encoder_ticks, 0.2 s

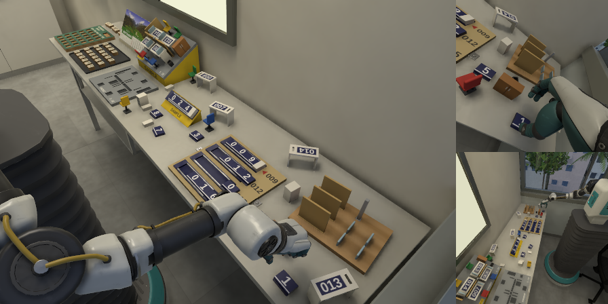R joints -9 54 81 54 -38 3, 389 -581 105, 0 0 -100, 99 -17 0, 54, tips 15 12 125, 23 81 126, 6 81 126, -10 40 66, -21 39 60. Torso joints 458. Base. Camera 51 -752 754, 52 53 -68, 70 -71 -1
1941,2665,2968,2660,1614,2082,54,15,12,125,23,81,126,6,81,126,-10,40,66,-21,39,60,458,0,0,2048

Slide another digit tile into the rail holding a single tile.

2002,2628,2835,2737,1634,1922,53,15,12,125,23,81,125,6,82,126,-10,40,66,-21,39,60,458,0,0,2048
